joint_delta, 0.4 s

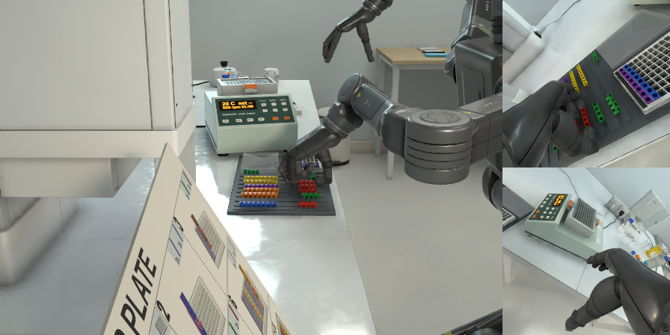R joints 41 131 -8 130 117 -56 31, 344 -343 1059, 0 0 -100, 100 0 0, 96, tips 15 -12 123, 21 106 124, 4 106 125, -13 107 122, -28 104 102. L joints 93 45 -85 125 51 -86 79, 480 131 856, 0 0 -100, -100 1 0, 20, tips 16 -22 107, 17 -70 108, 6 -44 74, -10 -40 66, -21 -39 60. Torso joints 185. Base. Camera 538 1297 1280, 5 -95 -31, -100 -4 -1

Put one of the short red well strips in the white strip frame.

R498499498501498502501500t500500500 L513497497499513499501496t501498499i500504498m500500495r500499496l501499497 T501 B500500500
